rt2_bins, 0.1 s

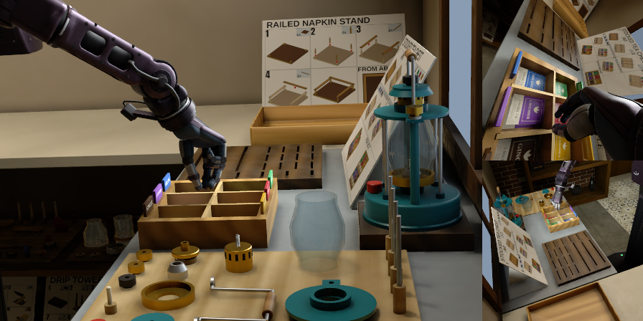R 450 -347 904, 4 -23 -97, 70 70 -14, 8, tips 12 29 104, 20 50 105, 5 50 105, -8 34 55, -18 33 50. Base. Camera 504 -1656 1263, 1 97 -24, 100 -2 -6

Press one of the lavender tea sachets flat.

0 125 129 128 124 126 115 229 128 128 128 128 128 128 128 128 128 128 128 128 128 128 128 128 128 128
